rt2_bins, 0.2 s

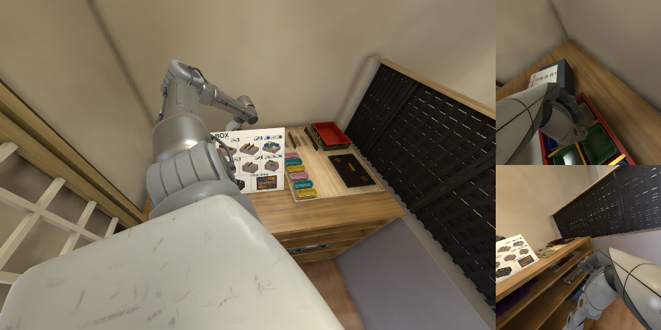R 138 -165 56, 0 85 -52, 99 8 14, 104, tips 9 -10 133, 25 112 135, 6 113 135, -11 113 131. L 357 792 67, 28 -1 -96, 90 -34 27, 15, tips 16 -34 135, 24 -66 136, 7 -66 135, -11 -43 71. Base. Head 64 48. Camera 85 74 694, 29 60 -75, 90 -43 0

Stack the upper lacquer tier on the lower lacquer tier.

0 128 128 128 128 128 128 0 128 128 128 128 128 128 128 128 128 128 128 128 128 128 141 128 128 128 217 128 128 128 128 128 128 128 128 128 128 128 128 128 128 128 128 128
